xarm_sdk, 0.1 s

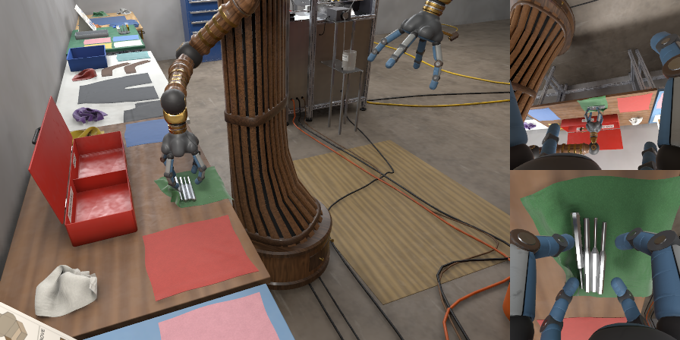R -60 -662 899, 0 0 -100, 100 1 0, 87, tips 0 -54 179, 53 0 179, 0 53 179, -53 0 179. L 561 -262 1241, -29 -18 -94, 94 -22 -25, 195, tips 0 110 179, 146 0 157, 0 -110 179, -146 0 157. Base. Camera 726 -1552 1599, -42 75 -51, 88 47 -3
right.set_servo_cartesian([-60.3, -662.3, 899.2, 179.9, -0.1, 90.8])
right.set_gripper_position(380)
right.move_thumb(0.0, -53.9, 179.3)
right.move_index(53.3, -0.4, 178.7)
right.move_middle(-0.3, 53.1, 178.8)
right.move_ring(-53.3, 0.3, 178.9)
left.set_servo_cartesian([560.7, -262.2, 1240.8, -165.2, 13.8, 80.4])
left.set_gripper_position(850)
left.move_thumb(0.0, 109.7, 178.9)
left.move_index(146.0, 0.0, 157.4)
left.move_middle(0.0, -109.8, 178.8)
left.move_ring(-146.0, 0.0, 157.4)
base.move(0.0, 0.0, 0.0)

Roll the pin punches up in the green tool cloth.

right.set_servo_cartesian([-68.0, -662.4, 892.4, 180.0, -0.1, 90.8])
right.set_gripper_position(426)
right.move_thumb(0.0, -60.9, 179.3)
right.move_index(60.3, -0.4, 178.7)
right.move_middle(-0.3, 60.1, 178.8)
right.move_ring(-60.3, 0.3, 178.9)
left.set_servo_cartesian([560.6, -262.2, 1240.9, -165.3, 13.8, 80.4])
left.move_index(145.7, 0.0, 158.2)
